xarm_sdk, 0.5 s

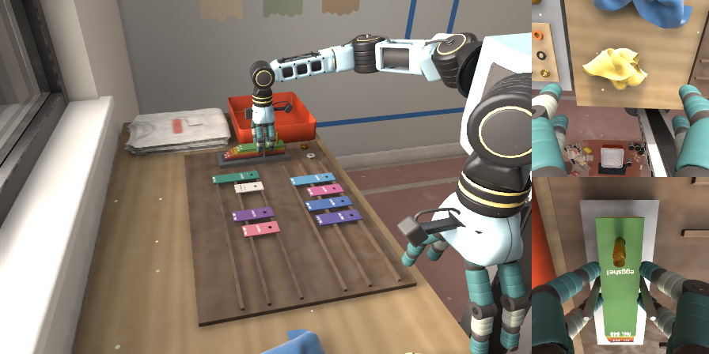R 449 -555 861, 0 0 -100, 3 100 0, 35, tips 19 -26 131, 19 26 131, -19 25 131, -19 -26 131. L 418 259 1072, 0 0 -100, 0 -100 0, 112, tips 19 66 131, 19 -66 131, -19 -66 131, -19 66 131. Base. Camera 704 509 1434, -20 -82 -54, -97 25 -1
right.set_servo_cartesian([449.4, -554.9, 861.3, 179.9, 0.1, 178.4])
right.set_gripper_position(267)
right.move_thumb(18.5, -25.7, 130.5)
right.move_index(18.6, 25.5, 130.7)
right.move_middle(-18.6, 25.3, 130.9)
right.move_ring(-18.6, -26.0, 130.7)
left.set_servo_cartesian([418.3, 258.7, 1071.6, -180.0, 0.1, 0.0])
left.set_gripper_position(850)
left.move_thumb(18.6, 66.1, 131.0)
left.move_index(18.6, -66.1, 131.0)
left.move_middle(-18.6, -66.1, 131.0)
left.move_ring(-18.6, 66.1, 131.0)
base.move(0.0, 0.0, 0.0)

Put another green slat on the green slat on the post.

right.set_servo_cartesian([449.4, -554.9, 861.5, 180.0, 0.2, 178.4])
right.set_gripper_position(326)
right.move_thumb(18.5, -29.2, 130.5)
right.move_index(18.6, 29.8, 130.8)
right.move_middle(-18.6, 29.6, 130.9)
right.move_ring(-18.6, -29.4, 130.7)
left.set_servo_cartesian([418.2, 258.7, 1071.6, -180.0, 0.1, 0.0])
base.move(0.1, 0.1, 0.0)
